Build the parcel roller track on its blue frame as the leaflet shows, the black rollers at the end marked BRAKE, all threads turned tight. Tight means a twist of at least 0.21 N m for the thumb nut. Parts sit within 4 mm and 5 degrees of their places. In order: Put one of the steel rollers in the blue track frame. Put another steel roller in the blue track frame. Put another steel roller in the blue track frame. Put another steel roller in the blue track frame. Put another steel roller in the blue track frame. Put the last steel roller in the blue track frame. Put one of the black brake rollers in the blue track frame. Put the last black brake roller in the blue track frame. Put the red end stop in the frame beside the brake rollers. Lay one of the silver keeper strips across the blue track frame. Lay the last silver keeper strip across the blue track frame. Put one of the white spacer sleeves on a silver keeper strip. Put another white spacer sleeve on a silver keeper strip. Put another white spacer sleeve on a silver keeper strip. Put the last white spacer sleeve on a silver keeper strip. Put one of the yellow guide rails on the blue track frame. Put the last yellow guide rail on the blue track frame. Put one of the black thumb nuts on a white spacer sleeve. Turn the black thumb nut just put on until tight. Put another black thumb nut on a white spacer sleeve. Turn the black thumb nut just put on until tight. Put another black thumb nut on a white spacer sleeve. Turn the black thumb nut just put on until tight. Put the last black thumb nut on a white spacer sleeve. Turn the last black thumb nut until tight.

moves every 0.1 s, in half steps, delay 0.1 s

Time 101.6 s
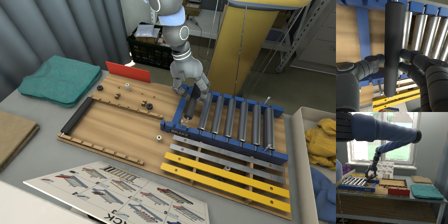C554 R525629363531595490589468469026t500475676i515523677m485523678e433502445

R501520503
R501502503
hold
hold
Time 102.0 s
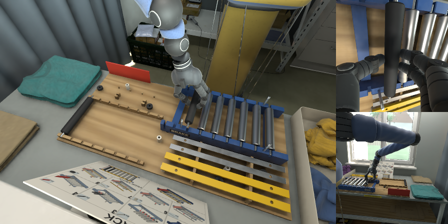C554 R526635364531595490589467469026t500475676i515523677m485523678e433505443

hold
hold
R499498502
hold
hold
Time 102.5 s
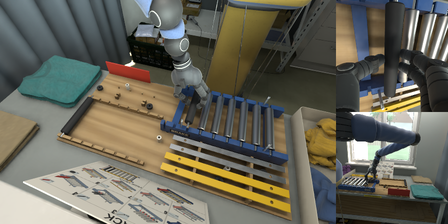C554 R525635364531595490589467469026t500475676i515523677m485523678e433505444

R504496502
hold
R504498502
R504508502
R506518502498502499500
R507522503
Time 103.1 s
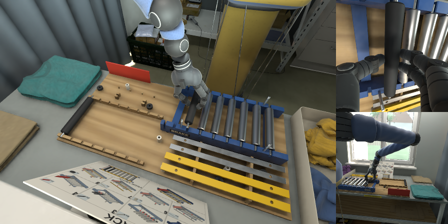C554 R526637364531594490589467469026t500475676i515523677m485523678e433507443

R506522502
R504518502
R502514501499500502500e502504494
R502508501
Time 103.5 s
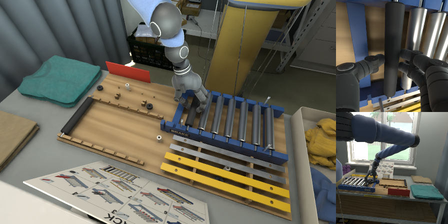C554 R526642364531594489589467469026t500475676i515523677m485523678e434510442

hold
hold
hold
Rt500516494i500488497m500488496
Rt500506498i500496499m500496499
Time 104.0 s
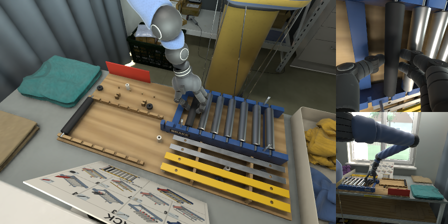C554 R526644364531594489589467469026t500475676i515523677m485523678e434509441

Rt500499500i500501500m500501500
Rt500498500i500502500m500502500
R504498502
hold
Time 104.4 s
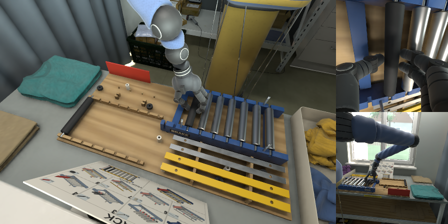C554 R526644364531594489589467469030t500472676i515525678m485526678e434509441

R501494503
R494478504
R481462505
R448464504
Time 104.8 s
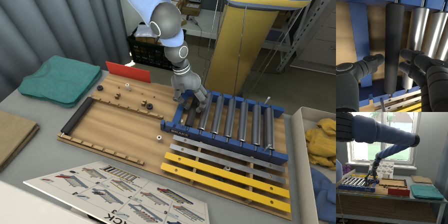C554 R525641364531594489589467469031t500472676i515526678m485526678e434509443

R416478504i500501500m500501500e476482553
R400486501t500499500e477484555
R396488499e478492556
R398490500e483496551
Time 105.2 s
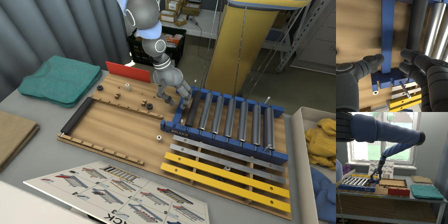C554 R506636364531594488589467469032t500472676i515526678m485526678e429504454

R397492502e485494546
R398490500e488494538
R398488500e490492533
R398488500
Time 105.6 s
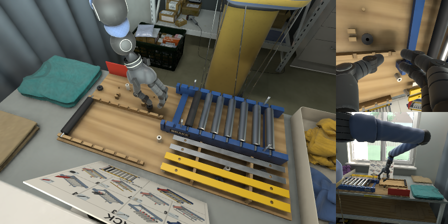C554 R479634364532594489589466469032t500472676i515527678m485527678e425502467

R398492500
R398490500
R398490500e499492508
R400490501
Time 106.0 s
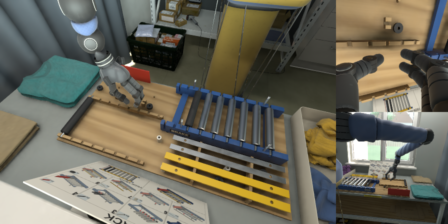C554 R456633364532594489589466469032t500472676i515527678m485527678e424501472

R400488499
R398488500
R397490502
R398490500501498503500e505496472
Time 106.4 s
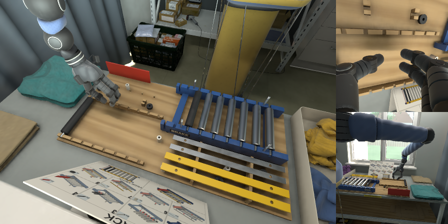C554 R435631364532594488589466469032t500472676i515527678m485527678e424501473

R398490500e506502466
R399488498e508516465
R400490501e513516458
R402490502e514508447
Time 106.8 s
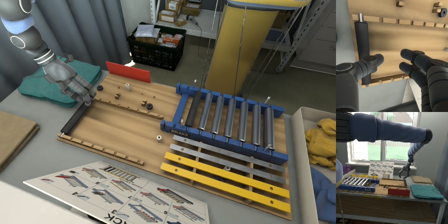C554 R408630364532594489589466470032t500472676i515527678m485527678e425502466

R407488500
R426490501
R452492501
R478496501
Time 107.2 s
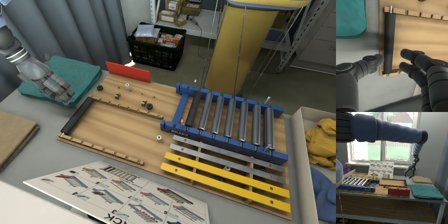C554 R391628364532594489589467470032t500472676i515527678m485527678e428502457

hold
hold
hold
R504496502
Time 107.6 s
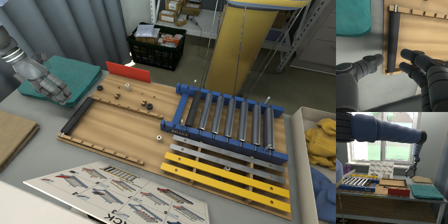C554 R390629364531595489590467470032t500472676i515527678m485527678e428502457

hold
hold
R505496504
hold
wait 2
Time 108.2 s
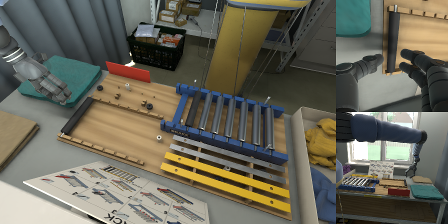C554 R390629364531595489590467470032t500472676i515527678m485527678e428502457

R511514500
R519536497
R526560496500502500500
R528574495
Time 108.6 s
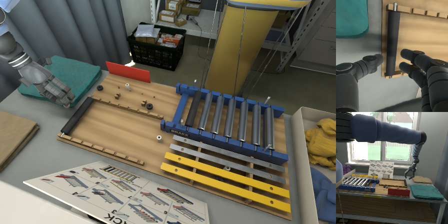C554 R393634363531595489589467469032t500472676i515527678m485527678e428504456

R526566496
R520546498
R518530499
R513522499
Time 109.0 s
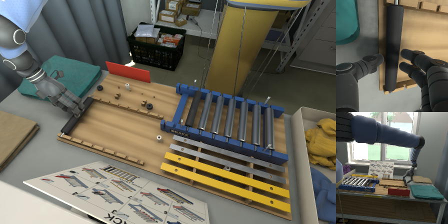C554 R398649362531594489589467469032t500472676i515527678m485527678e429513454

R508510501
hold
hold
R502496501t500503500i500497500m500496500
Ri500496500m500495500
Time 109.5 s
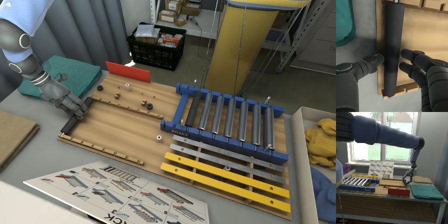C554 R398651362531595489589467469030t500473676i515525678m485525678e429515454

Rt500504500i500496500
Rt500502499i500498499m500498499
Rt500511496i500492497m500492497
Rt500519493i500486495m500486495
Rt500521492i500485495m500484494
Ri500484495m500483494
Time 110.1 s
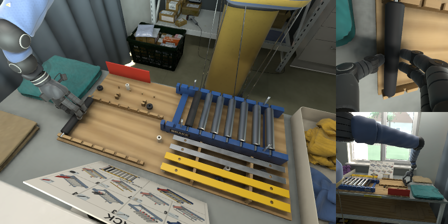C554 R398651362531595489589467469026t500475676i515523677m485524678e429515454

Rt500520492
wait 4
R501494503
hold
hold
R505472504
R509448504
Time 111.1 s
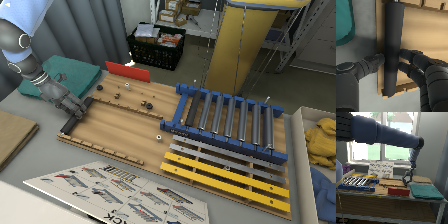C554 R398651362531595489589467469025t500475676i515523677m485523677e429513455

R529426504
R552416505
R576432506
R595460507
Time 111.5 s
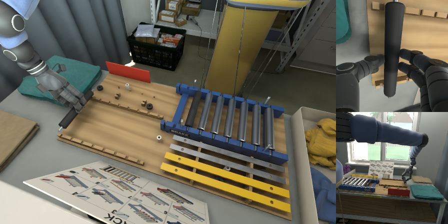C554 R406636363530595488589468469025t500475676i515523677m485523677e425506466

R604482505e494496524
R607492504e496496516
R608494507
R609496509
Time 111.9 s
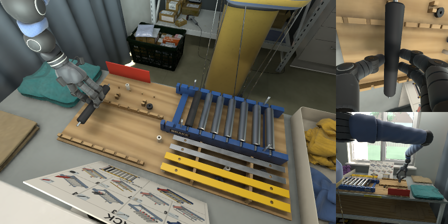C554 R429633363530595489589468469025t500475676i515523677m485523677e424504472

R607496508
R607496508e498506499
R607496508
R608494507
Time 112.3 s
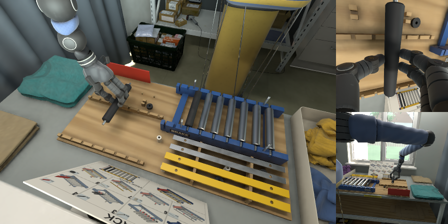C554 R452633365530595489589468469025t500475676i515523677m485523677e423505474

R607496508
R606496506e505502483
R606496506e505500474
R605494508e505504472
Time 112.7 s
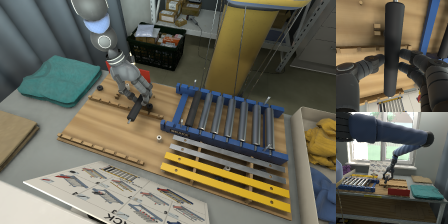C554 R476633366530595489589468469025t500475676i515523677m485523677e424506470

R607496508e507510468
R607496508e508512465
R605496508e510510465
R599496507499498497500e512508457
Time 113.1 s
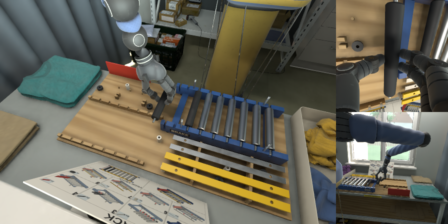C554 R499633367530595489589468469025t500475676i515523677m485523677e426508462

R578506507
R550512506
R523506503
hold
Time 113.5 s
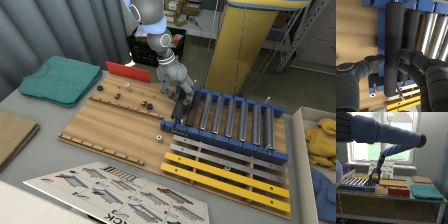C554 R514635368531595489589467470025t500475676i515523677m485523677e428510456

hold
hold
hold
R503498499
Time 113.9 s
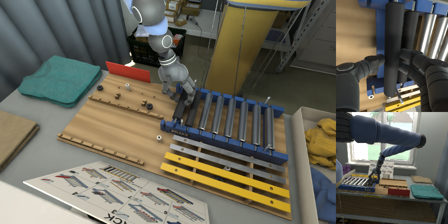C554 R514635368531594489589467470025t500475676i515523677m485523677e428510457

hold
hold
hold
R502508501
R502520501502502501500
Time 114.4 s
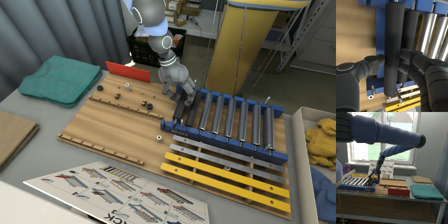C554 R514636368531594489589467470025t500475676i515523677m485523677e428510456

R503522503
R502520501500500500500
R502518501
R501514503
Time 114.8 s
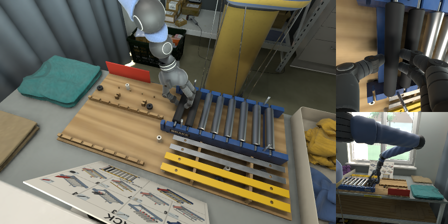C554 R514642368531594490589467469025t500475676i515523677m485523677e429513455

R503506503
hold
hold
R502498501t500516494i500488496m500488496
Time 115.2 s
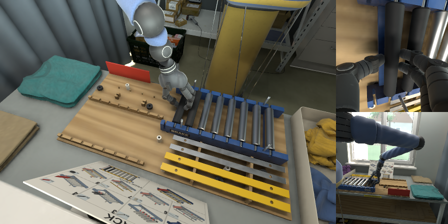C554 R514643368531594490589467469027t500474676i515524678m485524678e429514455

Rt500505498i500496499m500496499
Rt500499500i500501500m500501500
Rt500498500i500502500m500502500
R502494501
R496476505
R485456511t500498501i500497501m500497501e491476527
R467438527500504500500i500496501m500496501
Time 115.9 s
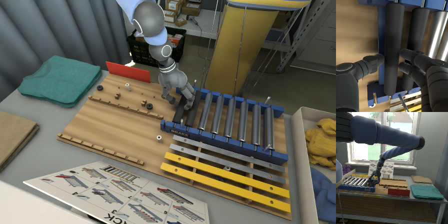C554 R513642368531594490589467469030t500473676i515525678m485525678e428513456

R450434546501512503500i500496500m500496500
R437456562502530505500i500494500m500494500
R427478569505550509500t500508498i500494498m500494498
R423494574507558509500t500504500i500497500m500497500
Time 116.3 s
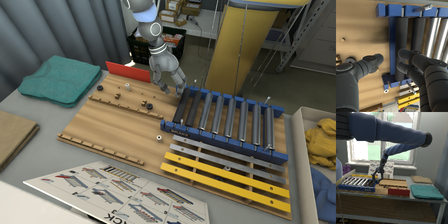C554 R500629379526595485583470454026t500471677i515520678m485520678e422507479

R424498572507560509500t500505500
R426498573509562508500t500503501
R427496571510562507500t500504500
R422496571510562507500t500503499i500497499m500497499
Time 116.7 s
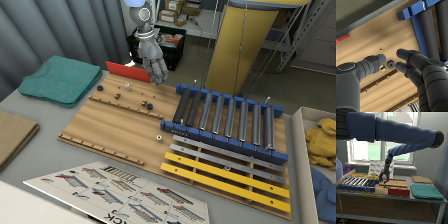C554 R482629395513598482554478419018t500478677i515518678m485518678e421507500

R422496571510562507500t500510496i500491497m500491497
R424498572513562505500t500502499i500498499m500498499
R425498570514562504500t500505499i500497499m500497499
R425496568513560501500t500497503i500505502m500505502
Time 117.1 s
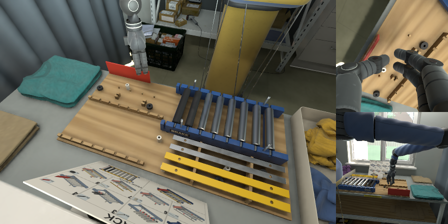C554 R464629411501599487510487401007t500484674i515513676m485513676e421506516

R428496567511556500500t500497502e506506559
R442498554509546499500
R461498536507532499500
R482496516504516500500
